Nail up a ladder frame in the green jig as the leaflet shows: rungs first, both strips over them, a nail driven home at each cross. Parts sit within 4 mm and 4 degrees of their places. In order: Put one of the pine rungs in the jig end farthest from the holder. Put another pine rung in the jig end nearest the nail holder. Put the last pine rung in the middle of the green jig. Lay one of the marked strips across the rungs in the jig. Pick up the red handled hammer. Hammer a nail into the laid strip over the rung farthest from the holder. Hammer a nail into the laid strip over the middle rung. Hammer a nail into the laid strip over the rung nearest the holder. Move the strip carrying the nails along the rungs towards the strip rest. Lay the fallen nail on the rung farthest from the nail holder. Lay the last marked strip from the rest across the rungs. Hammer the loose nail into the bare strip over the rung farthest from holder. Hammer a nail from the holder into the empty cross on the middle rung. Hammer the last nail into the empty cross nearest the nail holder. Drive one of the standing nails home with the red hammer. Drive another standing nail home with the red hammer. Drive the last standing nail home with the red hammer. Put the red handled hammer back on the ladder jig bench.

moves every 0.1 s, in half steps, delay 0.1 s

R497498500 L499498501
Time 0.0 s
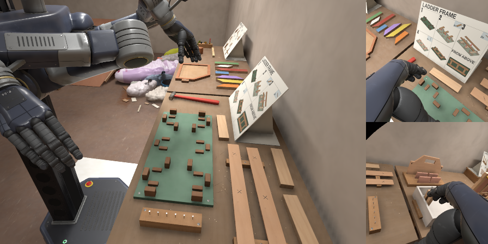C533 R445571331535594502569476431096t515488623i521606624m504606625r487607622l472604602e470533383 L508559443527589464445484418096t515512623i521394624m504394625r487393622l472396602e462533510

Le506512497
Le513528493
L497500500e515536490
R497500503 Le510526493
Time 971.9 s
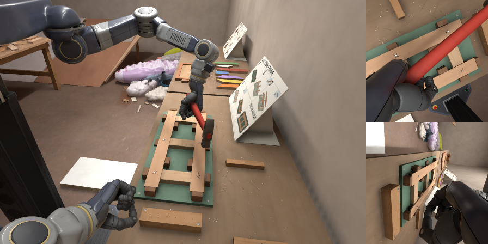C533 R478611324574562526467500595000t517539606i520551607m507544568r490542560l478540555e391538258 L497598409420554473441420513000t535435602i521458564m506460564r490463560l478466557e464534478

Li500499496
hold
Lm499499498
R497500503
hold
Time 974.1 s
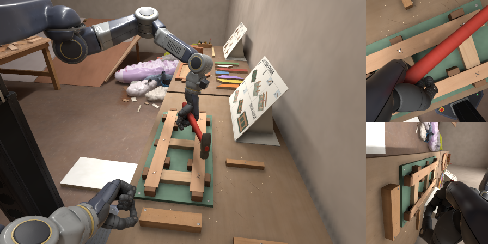C533 R478611324574562526467500594000t517539606i520551607m507544568r490542560l478540555e392538258 L494616412424561477438422497000t535435602i521458563m505460564r490463560l478466558e465535477

L535348475448514505500e470488543
L509468503490502499500e493496510
L463646531548486490500e530516457
L485532507508498500500m501498499e504508496
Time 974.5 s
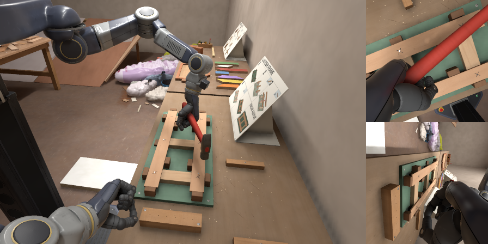C533 R478611324574562526467500594000t517539606i520551607m507544568r490542560l478540555e392538258 L494616412424561476438422497000t535435602i521458563m505460564r490463560l478466557e465535477

L535348475449516504500r499493493e470490543
L508466500491504497500e492496512
L462644528548486490500e529514458
L485534507507498501500e504506496
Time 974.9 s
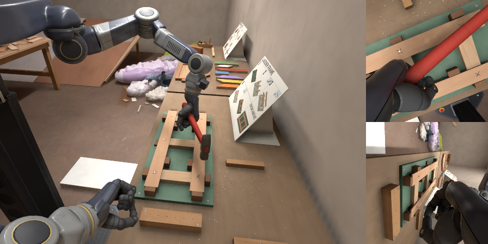C533 R478611324574562526467500594000t517539606i520551607m507544568r490542560l478540555e392538258 L494616412425562477437422497000t535435602i521458563m506460564r490463560l478466557e465535477

Rt500501499 L535350478448514505500e468482542
L510466501491502497500e492490509
L462644528548486490500i500500496e530516457
L485532507507498498500m499500498e506506494
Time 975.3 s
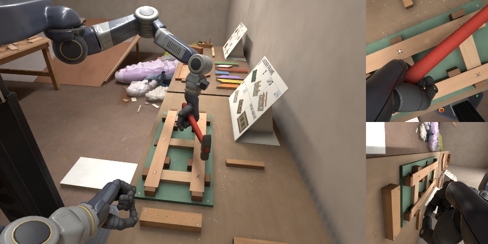C533 R478611324574562526467500594000t517539606i520551607m507544568r490542560l478540555e392538258 L494616412425561477437422497000t535435602i521458563m506459564r490463560l478466557e465535477

L533348477448516505500e468488545
L507466501490504499500l499493490e493496510
L464644529548486490500e530516457
L486532509508498500500i501498498e504506496
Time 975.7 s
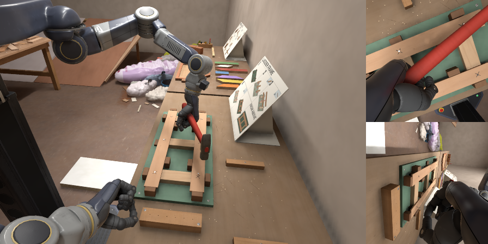C533 R478611324574562526467500594000t517539606i520551607m507544568r490542560l478540555e392538258 L494616412425561477437422498000t535435602i521459563m505460564r490463560l478466557e466535477

L539326474441518507500e467486546
L536328479444518504500l500493490e473488537
L510428496473508499500i500499497
Lm501498499
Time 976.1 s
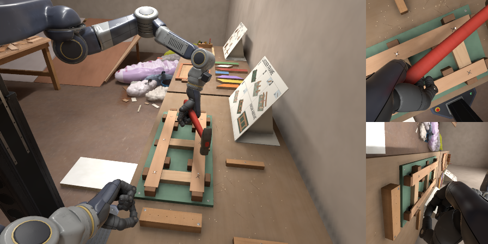C533 R478611324574562526467500594000t517539606i520551607m507544568r490542560l478540555e392538258 L496604410422556472440421512000t535435602i521458564m505460564r490463560l478466557e464534479

Rt500502500 L500496500
hold
Rt501502499
Li499499497
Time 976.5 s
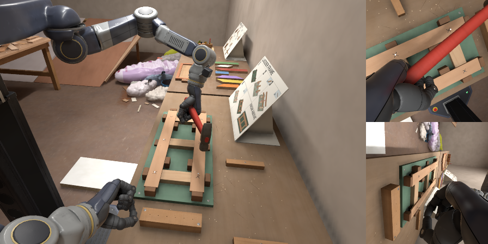C533 R478611324574562526467500594000t517539606i520551607m507544568r490542560l478540555e392538258 L496603409421554472441421514000t535435602i521458564m506460564r490463560l478466557e464535480

L500496503497502494500m500499498
L509494508498508490500
L517494514497512486500
L516494515498512484500l500493490
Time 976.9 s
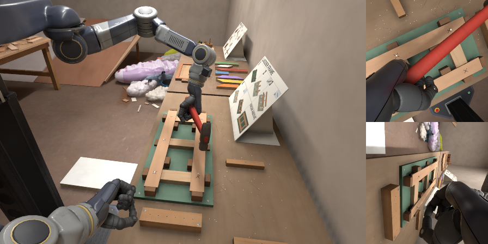C533 R478611324574562526467500594000t517539606i520551607m507544568r490542560l478540555e392538258 L497602410421556474439422515000t535435602i520458564m506460564r490463560l478466557e464534479

L510494512498510487500i500499496
hold
hold
L472638518543484505500e529524464
